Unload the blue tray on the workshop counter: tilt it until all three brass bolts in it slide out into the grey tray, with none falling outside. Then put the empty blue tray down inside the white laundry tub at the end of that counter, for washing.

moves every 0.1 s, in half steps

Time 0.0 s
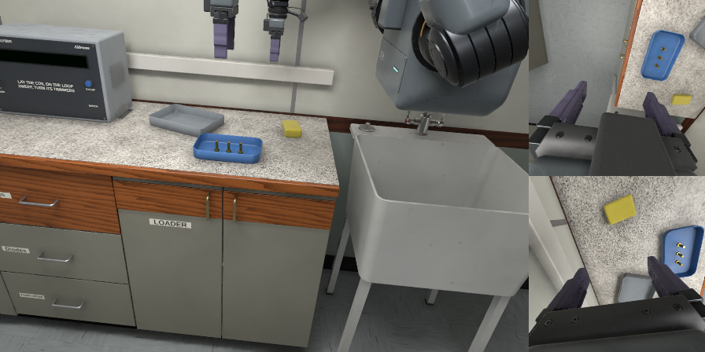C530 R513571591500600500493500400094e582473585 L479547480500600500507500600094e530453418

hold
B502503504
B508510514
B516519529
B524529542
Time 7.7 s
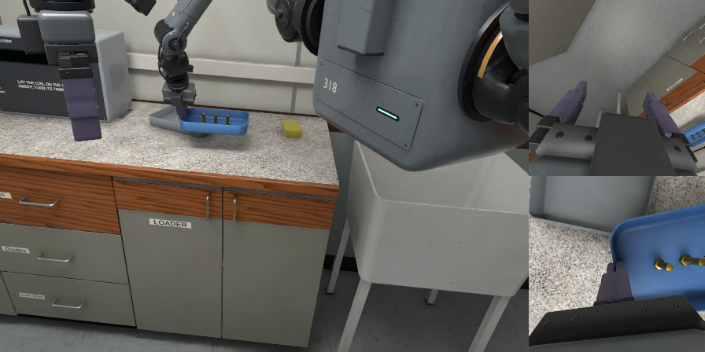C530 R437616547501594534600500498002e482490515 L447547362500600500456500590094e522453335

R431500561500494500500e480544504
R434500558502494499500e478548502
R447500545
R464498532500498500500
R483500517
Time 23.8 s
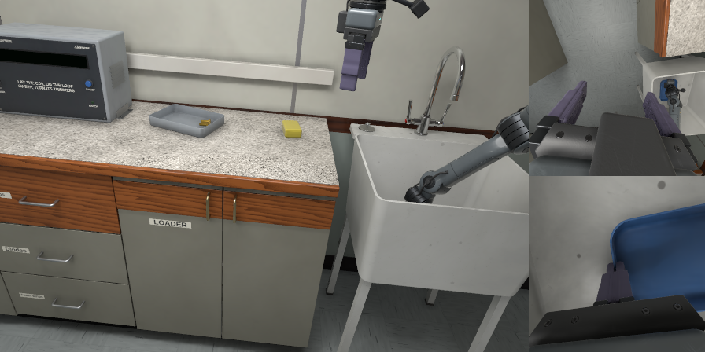C530 R640711528503594534600499494002e677584478 L547547431500600500540500592094e574452357

R498506501
R500510500
R502512499
R500512500
R500500500
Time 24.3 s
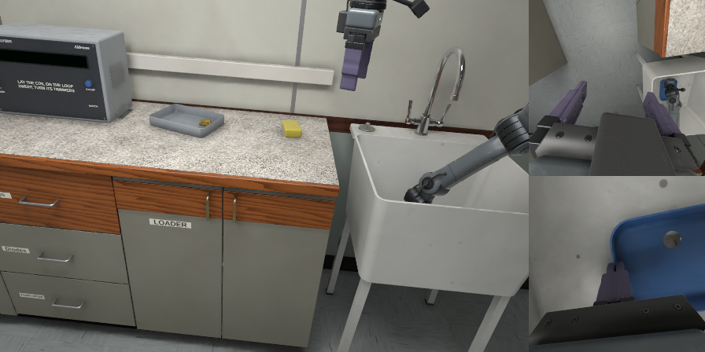C530 R639712528503594534600499494002e675585478 L547547432500600500540500592094e574452357

hold
hold
hold
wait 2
R500500500500500500538
hold
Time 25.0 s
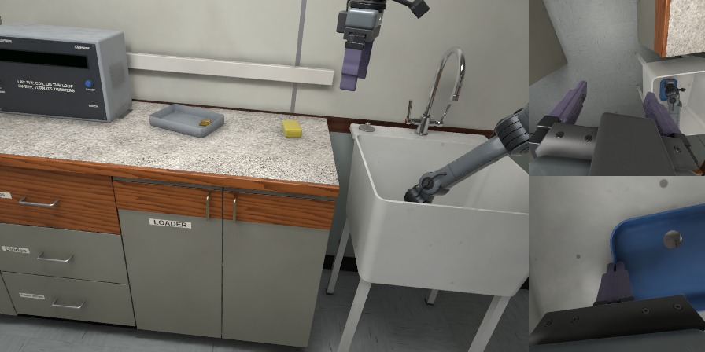C530 R639712528502594534600499494002e675585478 L547547432500600500540500592094e575452357

hold
hold
hold
hold
R500496500
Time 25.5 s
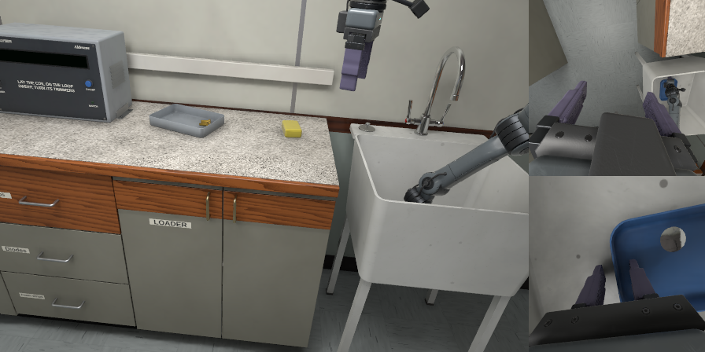C530 R639712528503594534600499494040e675585478 L547547432500600500540500592094e574452357

R500480500
R500458500
R501434502
R500416500
R498406501
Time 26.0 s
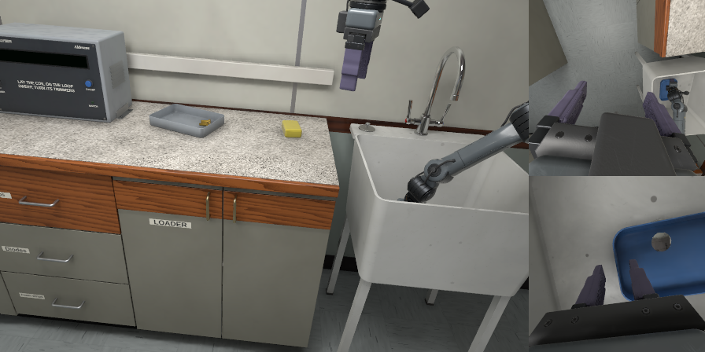C530 R639698528503594534600499494040e686575484 L547547432500600500540500592094e574452357

R498402501
R495402507
R490402513
R481406521
R476408527
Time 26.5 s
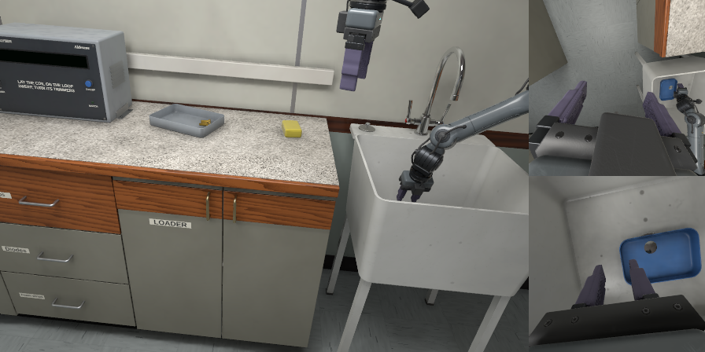C530 R637672530502594534600500495040e695558494 L547547432500600500540500592094e574452357

R472410533e497458525
R474412534
R472412533
R474410531
R480410523
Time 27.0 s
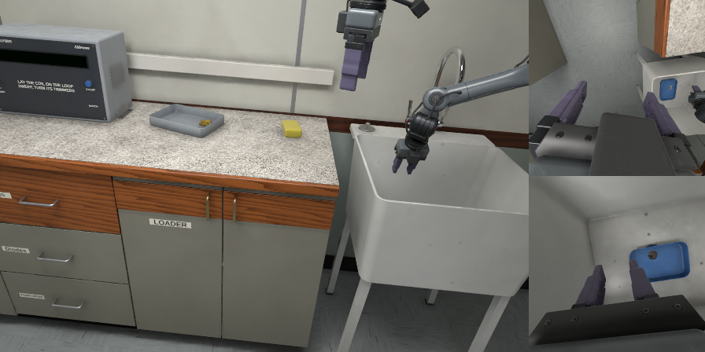C530 R630647539502594534600500495040e693545501 L547547432500600500540500592094e575453357

R487416516
R495436509
R498458504e496468508
R500478500
hold
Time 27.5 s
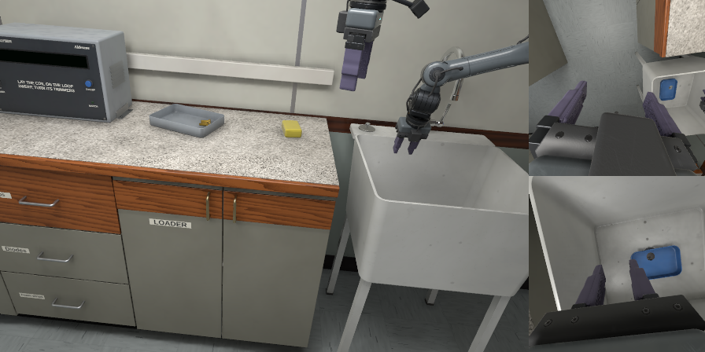C530 R628631541502594534600499494040e691533505 L547547432500600500540500592094e575453357

R500500500
hold
hold
hold
hold
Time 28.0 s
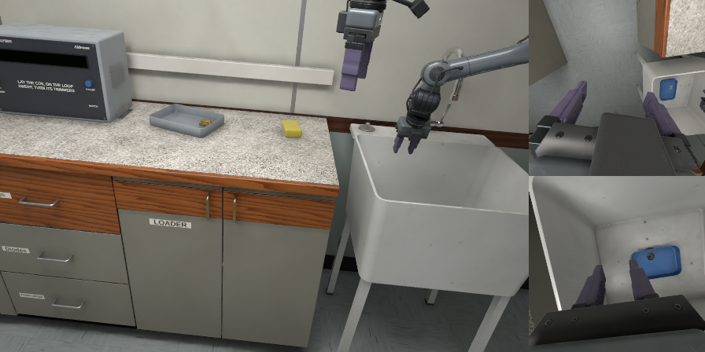C530 R628631541503594534600499494040e691533505 L547547432500600500540500592094e575453357

hold
hold
hold
hold
hold
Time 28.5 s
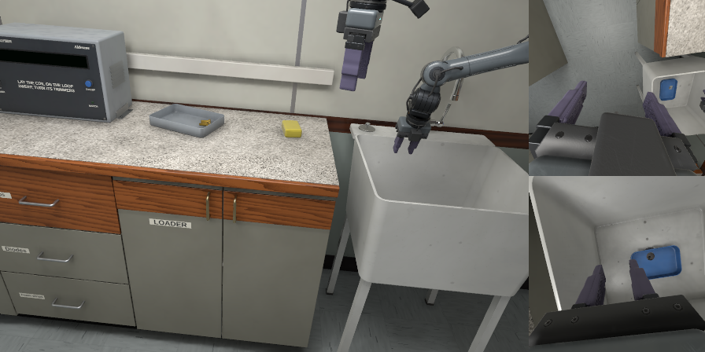C530 R628631541503594534600499494040e691533505 L547547432500600500540500592094e575453357

done
